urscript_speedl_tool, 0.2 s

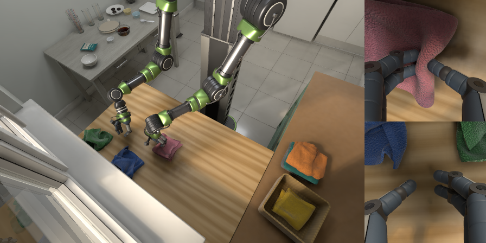R -418 963 533, -27 88 -38, -83 -2 55, 23, tips 0 -21 145, 12 20 146, -12 20 146. L -199 1012 484, 23 97 -11, -86 25 43, 11, tips 0 11 140, 12 -16 143, -12 -17 143. Base. Camera 1833, -6 85 53, 100 7 0

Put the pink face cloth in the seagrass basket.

speedl(in_tool([0.000, 0.000, 0.000, 0.00, 0.00, 0.00]), a=5) # right
rq_move(208) # right
set_thumb([0.000, 0.000, 0.000]) # right
set_index([0.000, 0.000, 0.000]) # right
set_middle([0.000, 0.000, 0.000]) # right
speedl(in_tool([0.000, -0.011, 0.004, 0.09, 0.01, 0.00]), a=5) # left
rq_move(255) # left
set_thumb([0.000, -0.005, 0.000]) # left
set_index([0.000, 0.011, 0.001]) # left
set_middle([0.000, 0.006, 0.000]) # left
set_base([0.000, 0.000, 0.00])
